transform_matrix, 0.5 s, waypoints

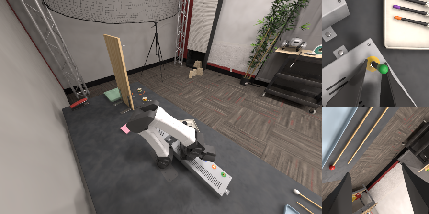R 363 -298 176, 74 4 -67, 37 81 46, 75. L 229 308 61, 32 43 -85, 80 -60 0, 24. Camera -112 70 656, 44 63 -64, 82 -57 0
right matrix: -0.560 0.372 0.740 0.363 0.591 0.806 0.042 -0.298 -0.581 0.461 -0.671 0.176; gripper: 0.075
left matrix: 0.505 0.800 0.323 0.229 0.677 -0.600 0.426 0.308 0.535 0.004 -0.845 0.061; gripper: 0.024

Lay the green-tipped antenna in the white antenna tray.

right matrix: -0.559 0.373 0.740 0.363 0.592 0.805 0.041 -0.298 -0.581 0.461 -0.671 0.176
left matrix: 0.498 0.809 0.313 0.227 0.678 -0.588 0.440 0.311 0.540 -0.007 -0.842 0.061; gripper: 0.000
